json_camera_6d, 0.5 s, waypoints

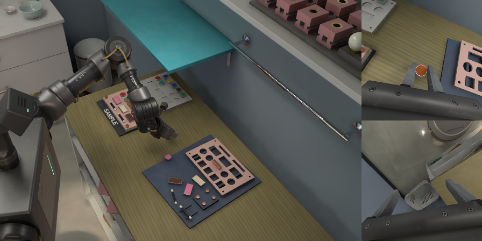R -56 501 967, 0 72 69, -14 -69 71, 110. L -35 50 1724, 48 24 84, 67 51 -53, 25. Base. Camera 1289, 0 -72 -69
{"right": {"position": [-0.056, 0.501, 0.967], "rotation": [-0.990, 0.097, -0.103, -0.141, -0.688, 0.712], "gripper": 0.110}, "left": {"position": [-0.035, 0.050, 1.724], "rotation": [0.561, -0.823, -0.086, 0.672, 0.514, -0.533], "gripper": 0.025}, "base": [0.000, 0.000, 0.000]}

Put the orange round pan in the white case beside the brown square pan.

{"right": {"position": [-0.056, 0.501, 0.967], "rotation": [-0.990, 0.097, -0.103, -0.141, -0.687, 0.712], "gripper": 0.110}, "left": {"position": [-0.040, -0.087, 1.868], "rotation": [0.615, -0.777, -0.137, 0.581, 0.564, -0.587], "gripper": 0.020}, "base": [0.000, 0.000, 0.000]}
